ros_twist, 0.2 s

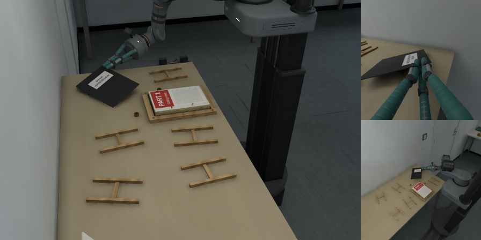R 647 -120 58, 83 51 -23, 54 -62 57, 8. Base. Camera 686 1379 814, -19 -79 -58, -97 24 0

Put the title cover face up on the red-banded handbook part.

twist: {linear: {x: 0.000, y: 0.000, z: 0.029}, angular: {x: 0.00, y: 0.00, z: 0.00}}
gripper: {position: 0.000}
cmd_vel: {linear: {x: 0.000, y: 0.000}, angular: {z: 0.00}}
